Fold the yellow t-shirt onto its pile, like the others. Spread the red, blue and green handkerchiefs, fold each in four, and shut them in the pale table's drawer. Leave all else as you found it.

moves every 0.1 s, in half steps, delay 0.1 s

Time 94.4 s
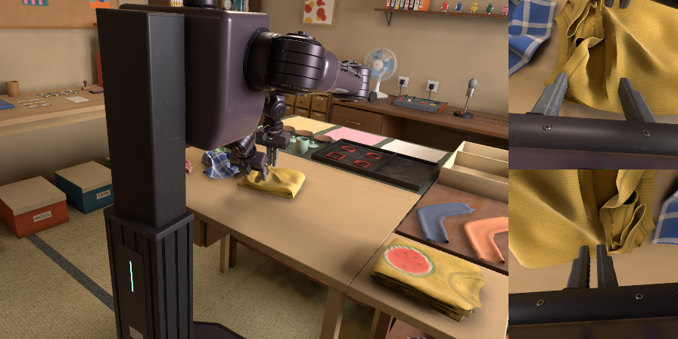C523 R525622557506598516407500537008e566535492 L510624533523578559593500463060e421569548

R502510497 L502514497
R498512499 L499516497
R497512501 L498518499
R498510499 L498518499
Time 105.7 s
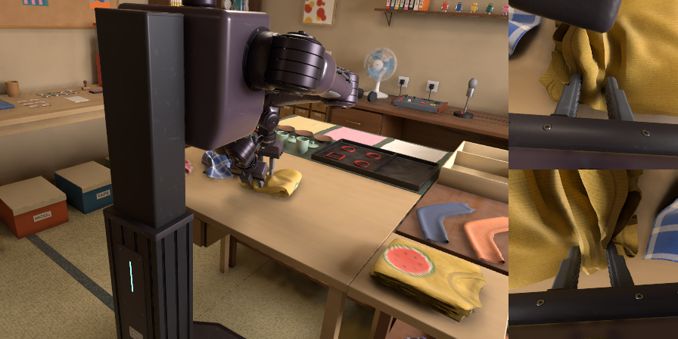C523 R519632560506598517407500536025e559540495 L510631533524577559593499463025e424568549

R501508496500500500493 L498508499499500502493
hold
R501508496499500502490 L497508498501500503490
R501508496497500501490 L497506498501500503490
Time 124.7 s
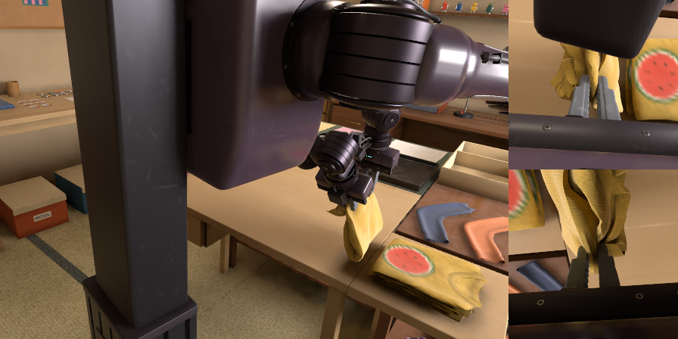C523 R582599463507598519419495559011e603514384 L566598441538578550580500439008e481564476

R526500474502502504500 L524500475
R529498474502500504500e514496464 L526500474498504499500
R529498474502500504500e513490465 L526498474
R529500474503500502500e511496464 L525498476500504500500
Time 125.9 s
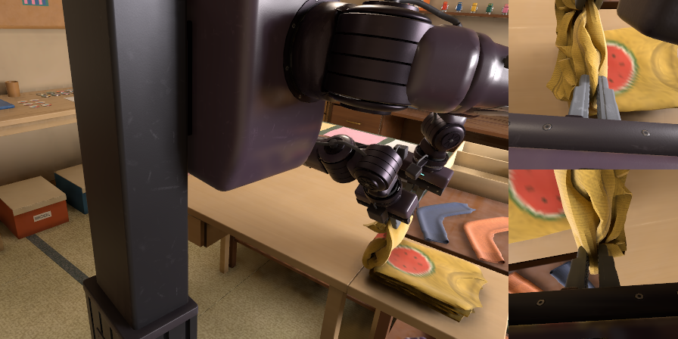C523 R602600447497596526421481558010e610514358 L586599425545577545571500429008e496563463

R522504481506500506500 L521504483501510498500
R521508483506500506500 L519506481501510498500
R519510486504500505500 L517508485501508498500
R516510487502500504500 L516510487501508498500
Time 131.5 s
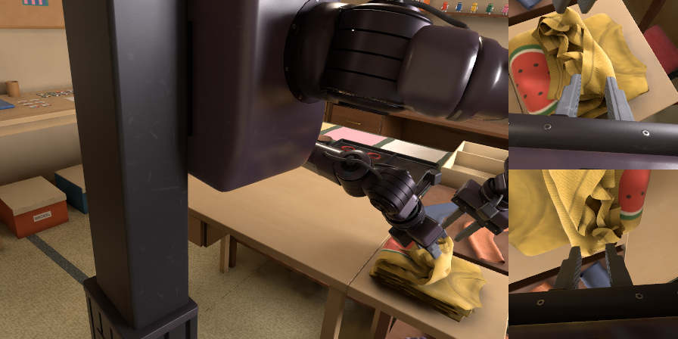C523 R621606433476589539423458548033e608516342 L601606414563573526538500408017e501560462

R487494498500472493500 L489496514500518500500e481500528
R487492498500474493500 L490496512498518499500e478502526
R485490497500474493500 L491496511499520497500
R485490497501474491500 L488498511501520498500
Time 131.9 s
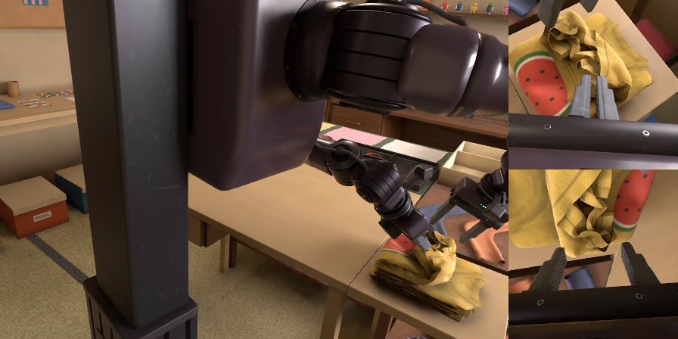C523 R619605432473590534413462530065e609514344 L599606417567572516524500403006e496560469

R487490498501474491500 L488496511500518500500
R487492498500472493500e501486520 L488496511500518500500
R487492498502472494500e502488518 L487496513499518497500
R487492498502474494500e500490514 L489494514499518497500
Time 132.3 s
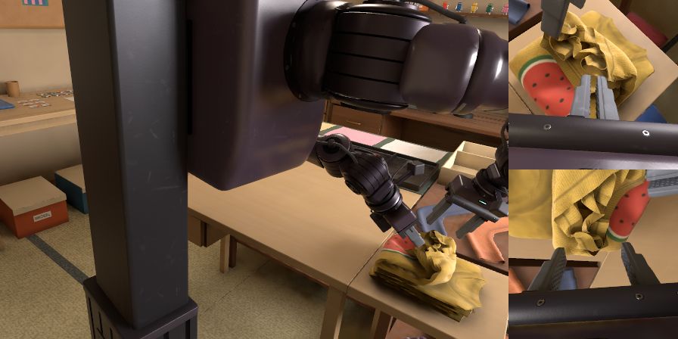C523 R616604432471591529406467511065e610512347 L597605420569572507510499401006e491560475

R487492498501474491500e502490516 L489496514500518500500
R487492498501474491500 L488496511500520500500
R486492496500474493500 L488498511501518498500
R488492497500474493500 L488496511499518497500
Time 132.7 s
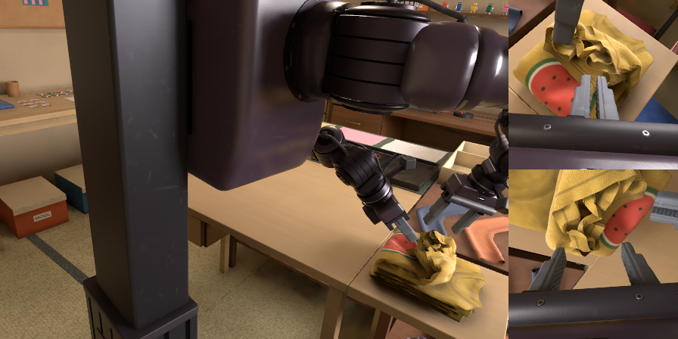C523 R614602432471593524404473491065e610510349 L595604422570571497496500400006e486559479

R487492498501474491500 L487496513498518499500
R487494498503474492500 L487496513500518500500
R485496497503474492500 L488496511501520498500
R485498497503474492500 L491500513501520498500
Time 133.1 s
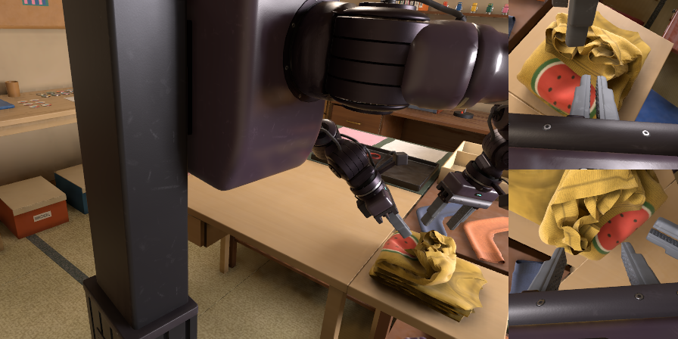C523 R611601431473594520407479471065e610508350 L593604425569571487482500402006e482557484

R485500497503474492500 L496506514500518500500
R484500495504474493500 L498508513500518500500
R484502495504474493500 L497506515500518500500e502482516
R486502496505474492500 L497506515500518500500
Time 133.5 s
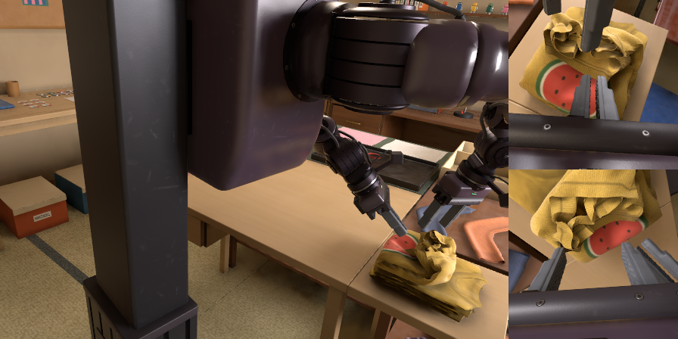C523 R609602430474595517413485452065e610507351 L592605428567571477468500405006e481554487

R484502499505474492500 L498508513498518499500
R485502497504474493500e502488511 L497506515498518499500
R485500497504474493500e501490510 L497506515500520500500
R483500496505474492500 L497506515500520500500
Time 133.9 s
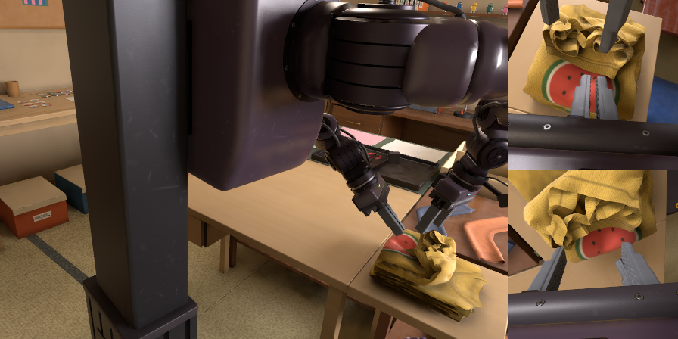C523 R606603430476596516424492435065e610505351 L592607432563571467454500411006e481551489

R483502496505474492500 L498508513500518500500
R485502497504474493500 L498508513500518500500
R485502497504474493500 L497506512500518500500
R489500498503484495500 L496502509500512500500
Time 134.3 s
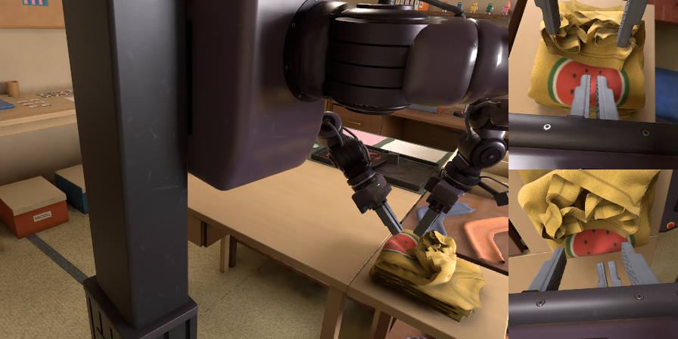C523 R603603429478596515439498421065e610505351 L593609435558571459442500418006e483549491

R494498498
L497500501
hold
hold
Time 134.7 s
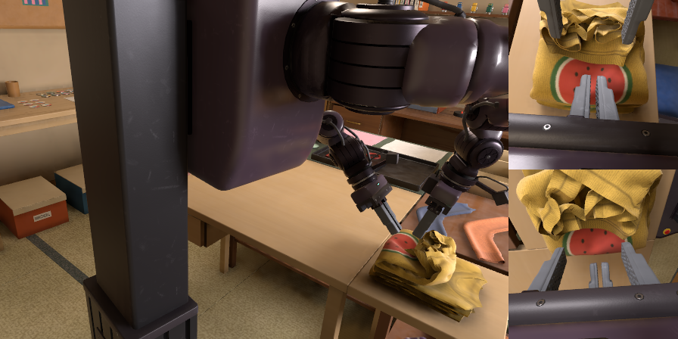C523 R603603429479597515440499420065e610505351 L592610435557571458441500420006e483549491

L497498501
L497500501
R493502503499498497500 L497506501499500497500
R491504503498498496500 L498510499498500496500
R490506505498500496500 L498514499498500496500
R490506505498500496500 L498514499496500495500
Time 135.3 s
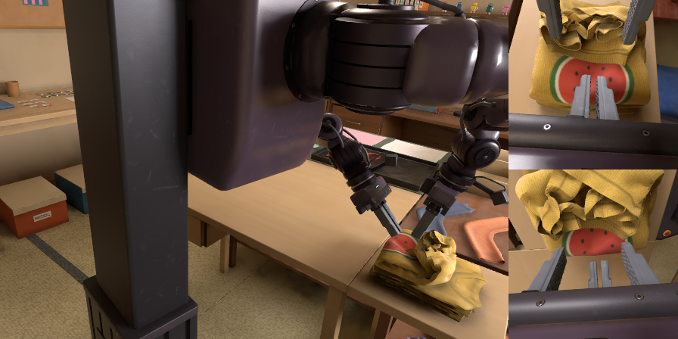C523 R602604430480597514441500419065e610505353 L593611435558569457441500420006e482550490

R488506504498500496500 L498516499496500495500
R488506504498500496500 L498518499496500495500
R487506506498500496500 L498518496497500493500
R488506507498500496500 L498518499497498493500
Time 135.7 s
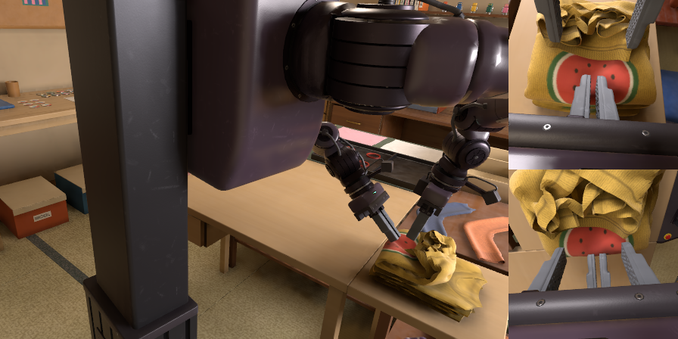C523 R600606431483598512441500419065e610506355 L593616435560566455440500420006e481553489

R490506505498500496500 L497518501496500495500
R490506505498500496500 L498514499496500495500
R491506503498500496500 L498512499498500496500
R493504503 L498510499499500497500
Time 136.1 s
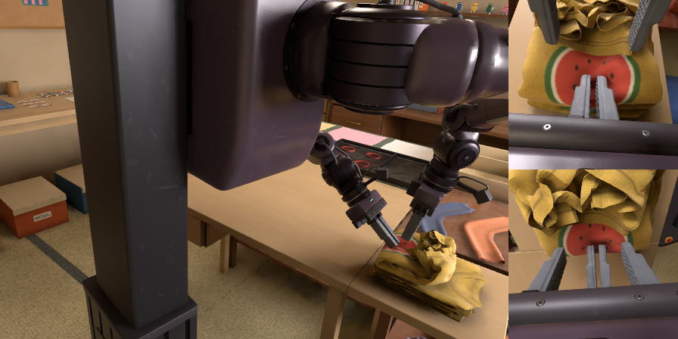C523 R598608432485598511441500419065e610506358 L593619434563562454441500419006e479555487

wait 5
L497500501
L497498501
hold
hold
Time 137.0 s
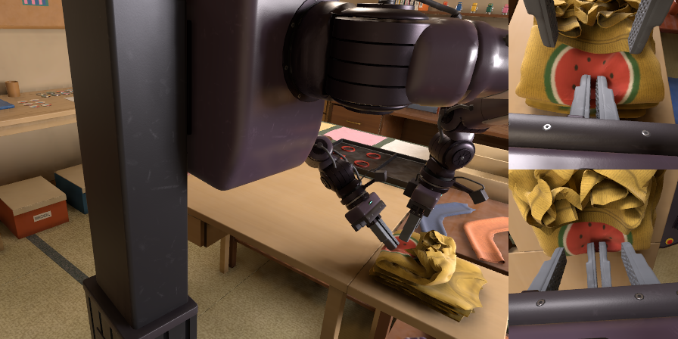C523 R597608432486598510441500419065e610506359 L593620435563562454441500420006e479555487

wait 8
R496500499
R493506500499500497500 L498500499
R491512503 L498502499
R490514505498500499500
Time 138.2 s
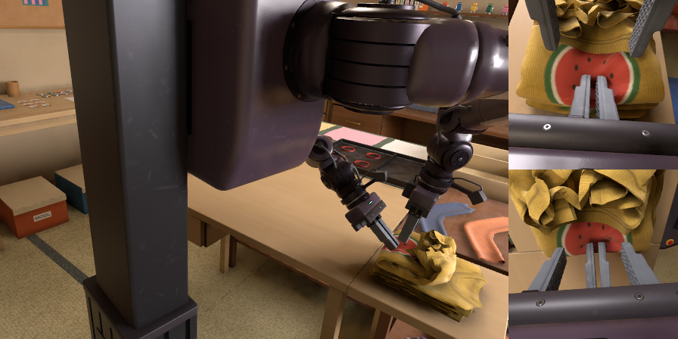C523 R596610433487599510441500419065e610507360 L593620434564562454441500420006e479555487

R491516503497500498500
R493518500498500496500
R496520499498500496500
R498524499e497506522
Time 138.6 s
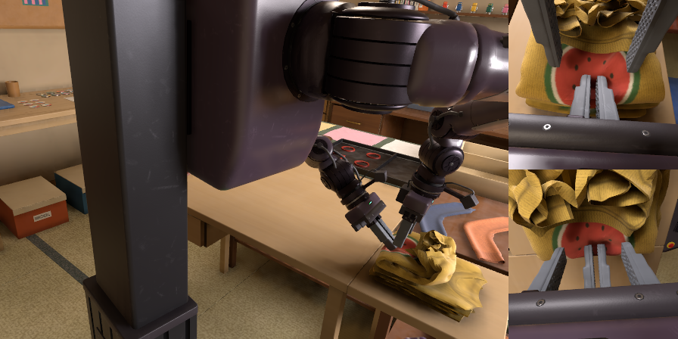C523 R595614433489599508441500419065e609509363 L593620434564562453441500420006e479555487

R501526498498500496500
R503518495499500494500
R505508492496502495500
R509502489494500494500
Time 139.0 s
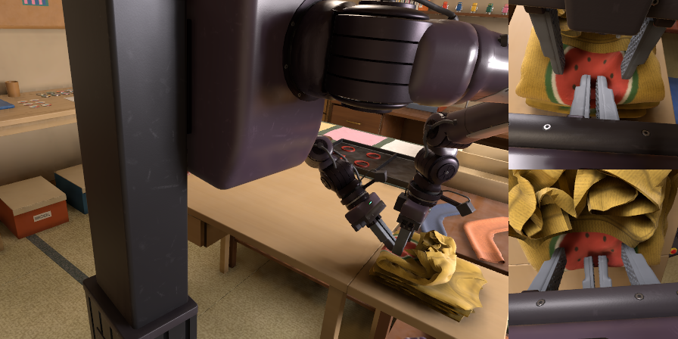C523 R596618432492599506441500420065e609510365 L593620434564562453441500420006e479555487

R514500490494500491500
R515498488494500491500
R516498487494500491500
R516500487494500491500
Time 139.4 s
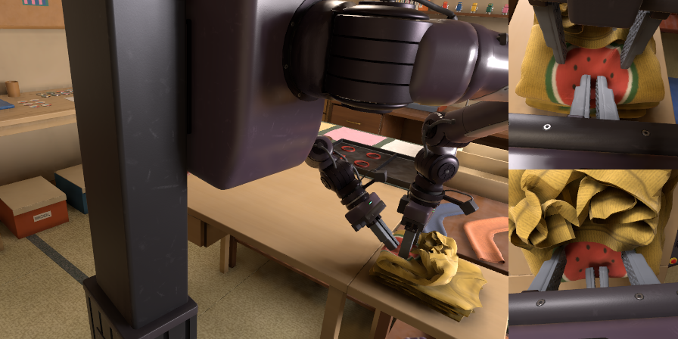C523 R600619430498600501441500419065e609509367 L593620434564562453441500420006e479555487

R514500485494500491500
R514498485494500491500
R515498488494500491500
R514498490494500491500
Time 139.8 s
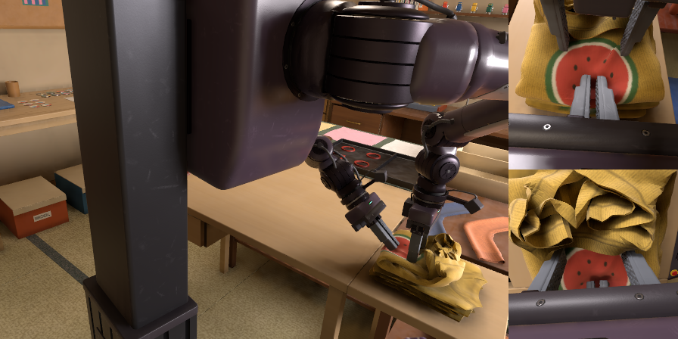C523 R604619427505600497441500420065e609509368 L593620434564562453441500420006e479555487

R513498487492500490500
R514498485493500488500
R514498485494500491500
R514498485494500494500
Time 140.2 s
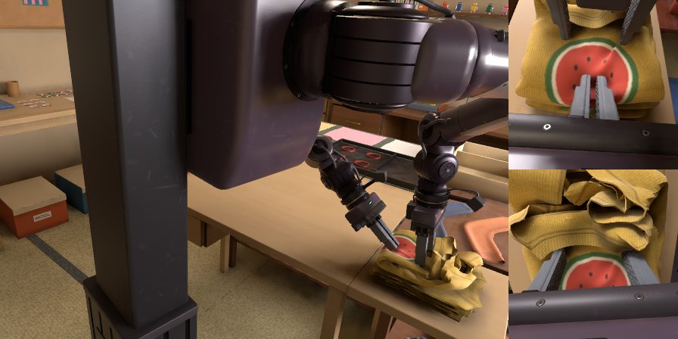C523 R607619424512599491441500420065e608508370 L593620434564562453441500420006e479555487

R516500487496500495500
R516500487
R514498485
R514498485502500501500
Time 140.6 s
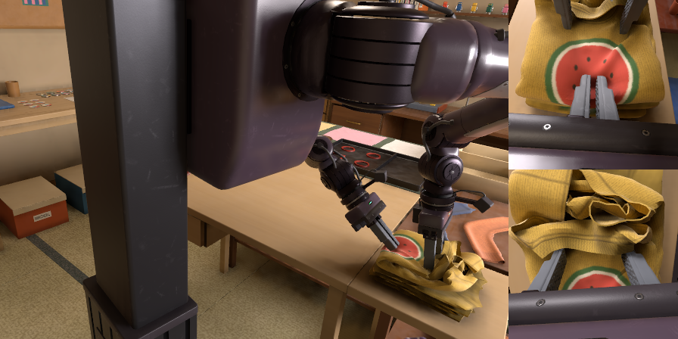C523 R611619421514599490441500420065e609508368 L593620434564562453441500420006e479555487

R516500487
R516500487502500501500
R516498487502500501500
R513498487502500501500
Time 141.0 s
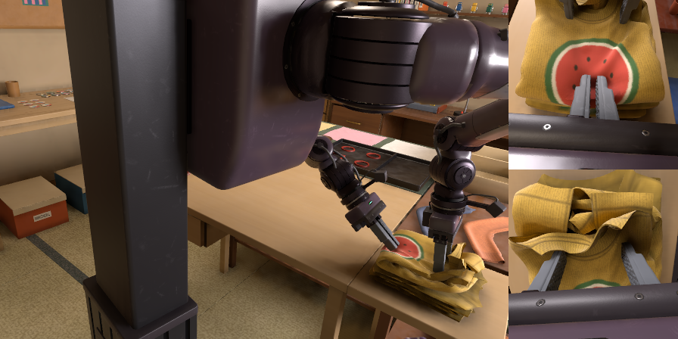C523 R615619419512599491441500420065e609508364 L593620434564562453441500420006e479555487

R512498489502500501500e502492494
R507498493e500492500
Re499500504
hold
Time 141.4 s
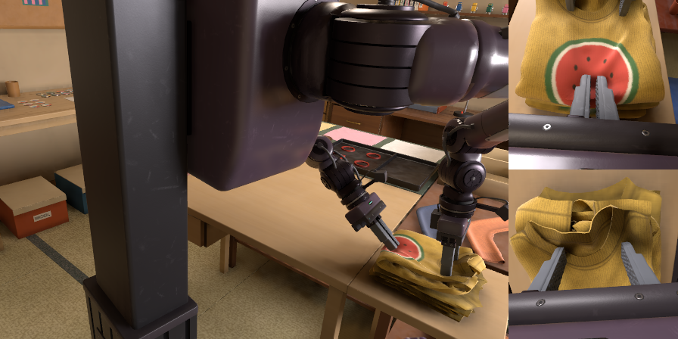C523 R617619417512599492441500420065e609506363 L593620434564562453441500420006e479555487

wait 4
R498500499502500504500
R501500498504500505500
R502500497504500505500
R503500495505500508500
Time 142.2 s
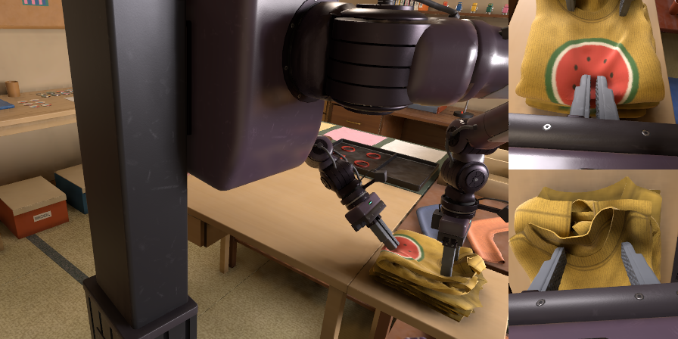C523 R617619417509599493441500420065e610507361 L593620434564562453441500420006e479555487

R505500496506500509500
R507500493506500509500
R508502491506500509500
R510502492508500510500
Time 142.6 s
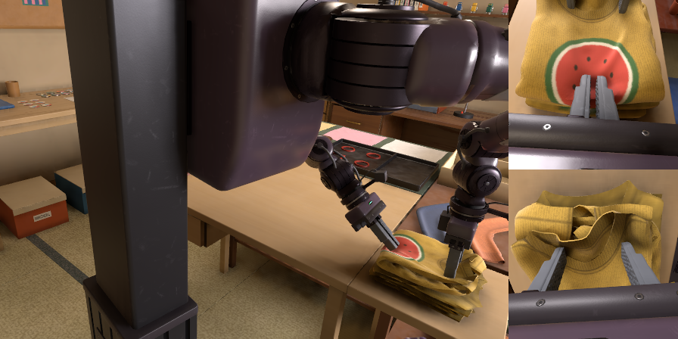C523 R619620416503600498441500420065e610507356 L593620434564562453441500420006e479555487

R510502492508500510500
R512502489508500510500
R513502487508500510500
R516502487508500510500
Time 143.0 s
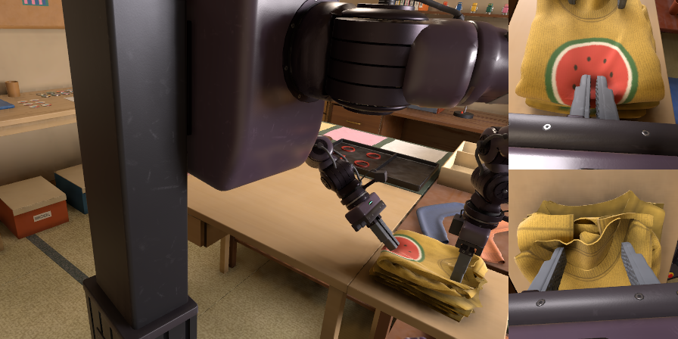C523 R622620413494600504441500419065e610508351 L593620434564562453441500420006e479555487

R519502486508500510500
R521504483508500510500
R522504481506500509500
R523502479504500505500
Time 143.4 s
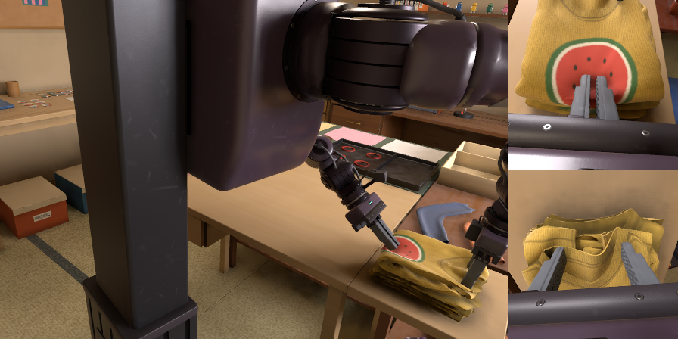C523 R627621410486599510441500419065e610509347 L593620434564562453441500420006e479555487

R522500481502500504500
R519496486503500502500
R514488490
R509480494498500496500
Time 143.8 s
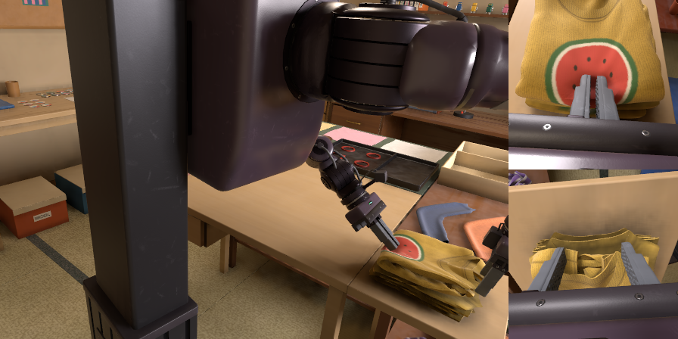C523 R632621406484598512441500419065e610509345 L593620434564562454441500420006e479555487

R503474495
R499472497497500498500
R498480499
hold
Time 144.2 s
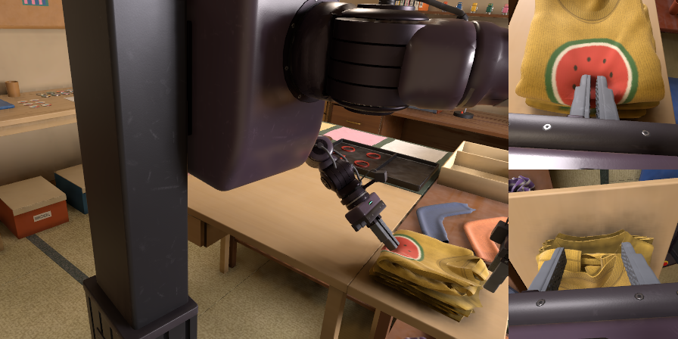C523 R633616406485598510441499419065e609507344 L593620434564562454441500420006e479555487

hold
hold
R493488503499500497500 L494490501500500500524
R490474505 L492478505501500503500
R487466508499500497500e502480501 L490470505
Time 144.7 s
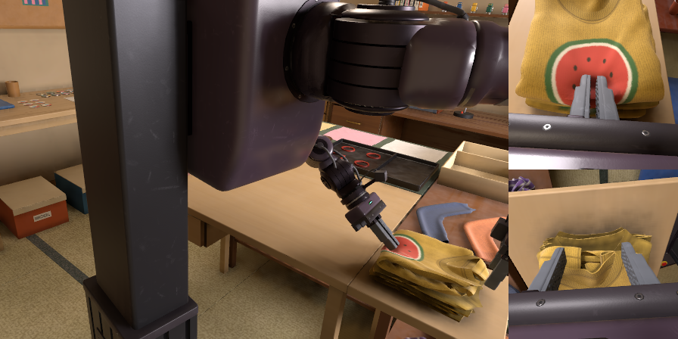C523 R632614406486599510441500419065e609506343 L593619435563562454441500419006e479554488

R485468509498500496500 L488466504501500503500
R481468511498500496500 L486468507502500504500
R478468512498500496500 L485468509
R477468516498500496500 L482468510503500502500
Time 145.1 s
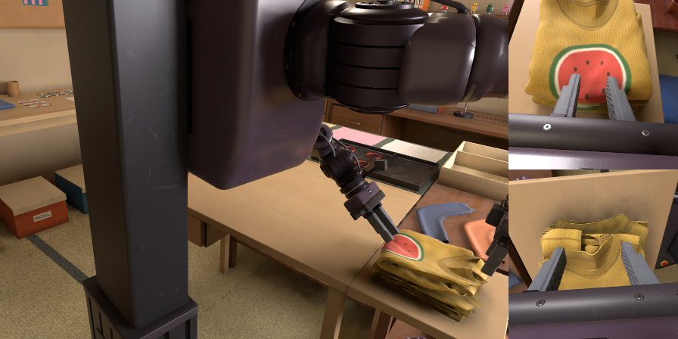C523 R629607408489599509441500419065e609502342 L591612436562564455441500419030e477551491

R474468519 L478470512502500504500
R470470521499500497500 L472472513502500504500
R468472520498500496500 L471472515502500504500
R467472521 L469474515502500504500
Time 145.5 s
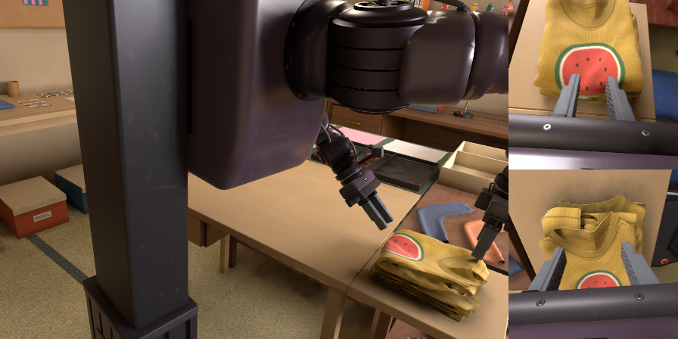C523 R624601412491599508441501419065e609500343 L586606439560567456441500419030e473548495

R467476521498500499500 L467478514502500504500
R467482521498500499500 L467482514502500504500
R469484523498500499500 L469484515502500504500
R471486519498500499500 L471486515
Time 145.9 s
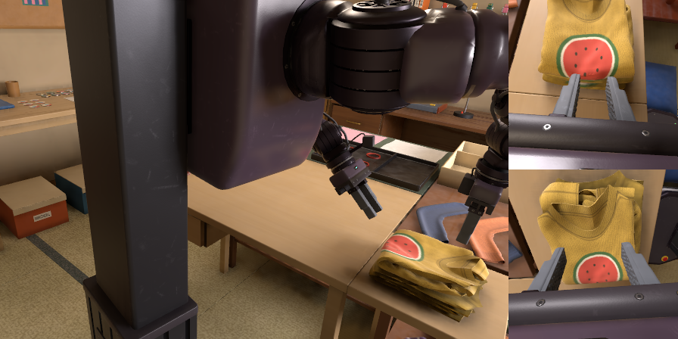C523 R617596417493600506441501420065e609498346 L579601442558569457441499419030e467545498

R475488517 L473488511502502501500
R485492509 L482494505
R493498503498500499500
R498500499
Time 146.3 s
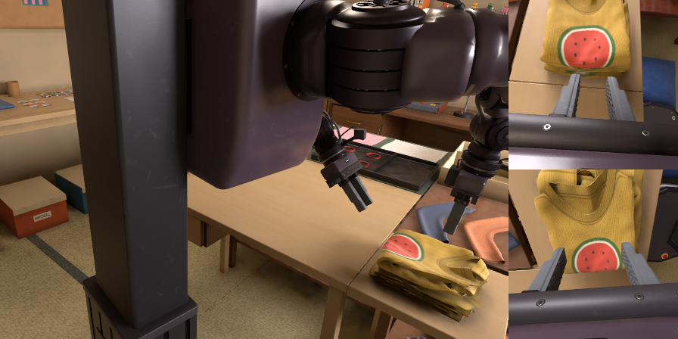C523 R613594420493600505441500420065e609498348 L575600445557570458441500419030e464544499

hold
hold
hold
B500502501
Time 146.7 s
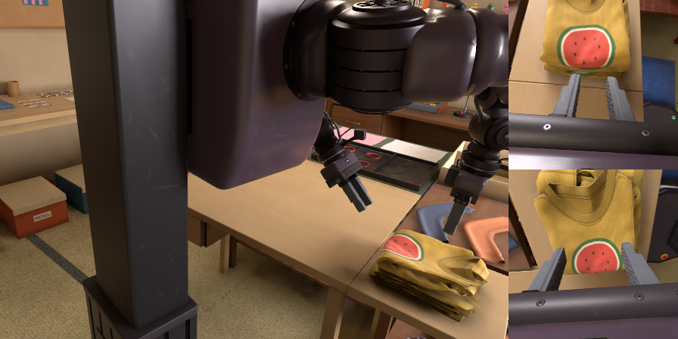C523 R613595420493600505441500420065e609498348 L575600444557570458441500420030e465544499

B501508504
B502517509
B502526514
B503534519
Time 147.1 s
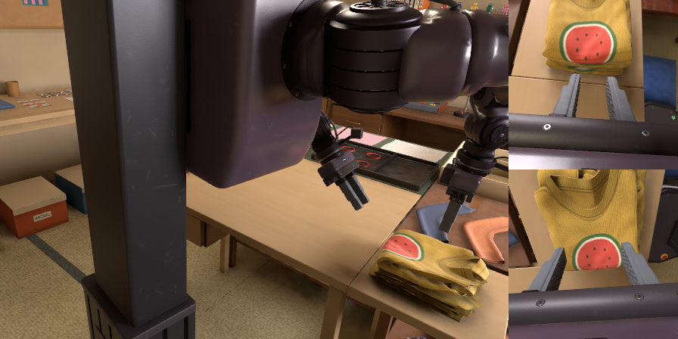C523 R610595426493600505442500418065e606498357 L571600449558571459442500418030e457544504

B504542523
B504548526
B504553528
B504558531
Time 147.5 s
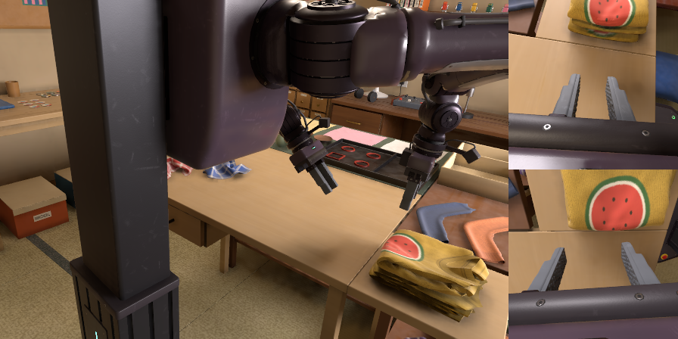C523 R593595451493600504448500414065e594498383 L553600472561570463448500414030e434544517

B504562534
B504565536
B505567536
B505567536
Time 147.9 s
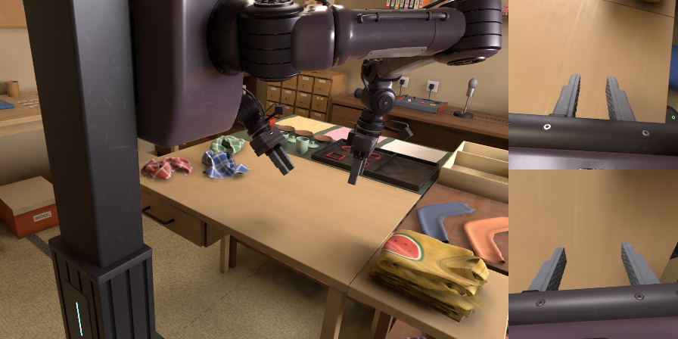C523 R567595483492600504458500409065e575498416 L525600499564570470458500409030e401544533

B505565535
B504563534
B504560532
B504555530
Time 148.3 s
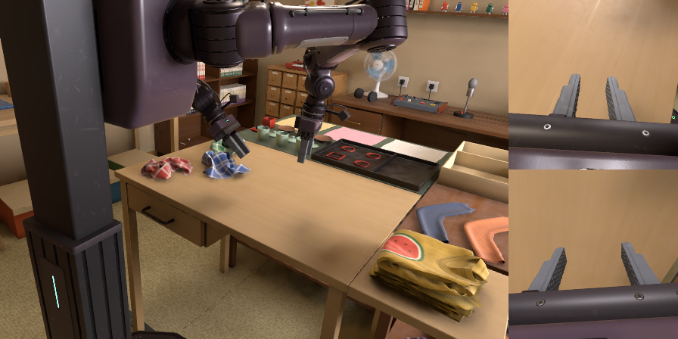C523 R536595514492600503468500405065e552498447 L493600525567570477468500405030e367544545

B504550527
B503543524
B503536520
B503528515
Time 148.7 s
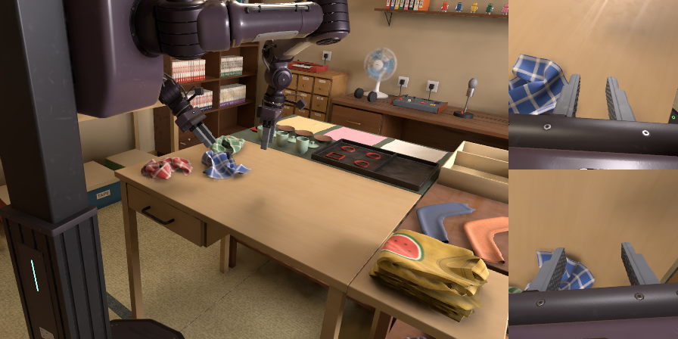C523 R511595534492600502475500403065e534498467 L467600542569570482475500403030e342544551

R503500495502500501500 B502520510
B501511506
hold
hold
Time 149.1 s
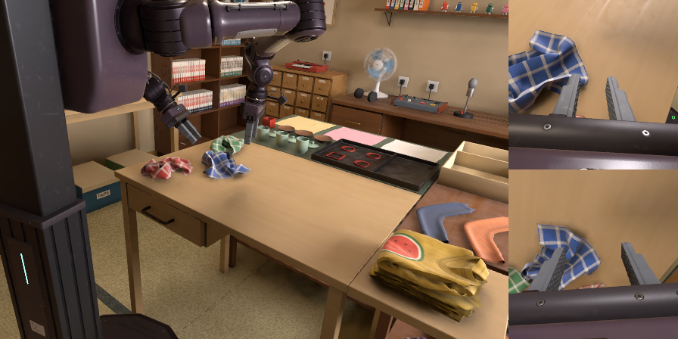C523 R502595540492600502478500402065e529498472 L458600547570570484478500402030e335544552

R482506505501498498460 L487502513501494506496 B500500500
R459510516499494497460 L469506530501488513500
R440514523499492494460 L457508544502484516500
R434516524499490494500 L453510546502484518500
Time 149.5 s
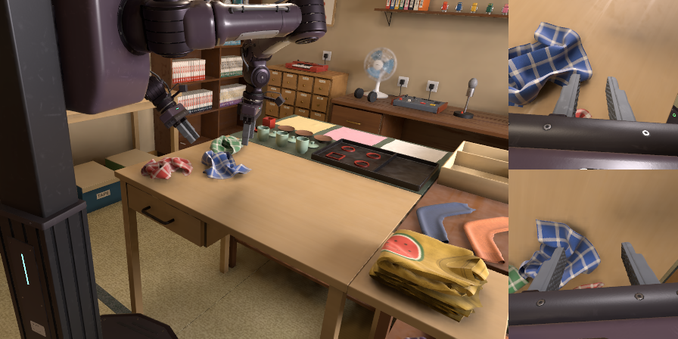C523 R498597542493600502481500402065e526499479 L454601551566575489484499401030e333542553

R432520520499490494500 L453514546501482520500
R431524517499490494474 L452518548502480523500
R430526519499490494500e459510564 L451522549504478524500
R426530519501488496500e450510565 L451524549502478523500
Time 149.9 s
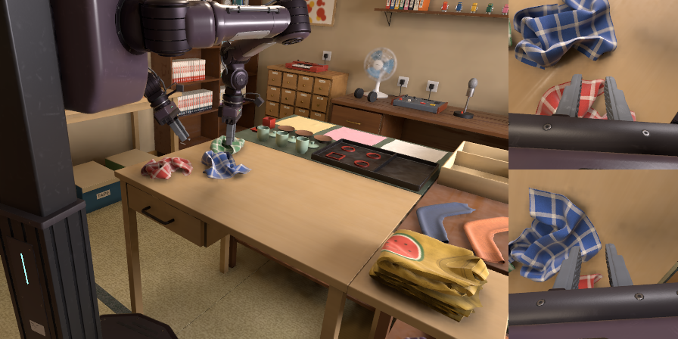C523 R482602547498600500489500401025e518501492 L444604562554584499499499400026e332539554

R424532517501486496500e452516559 L450528548499476521500
R425534513501484498500 L452530548497472519500
R425536509500484500500 L456536543497472519500
R432538506500486500500 L460536539496474517500
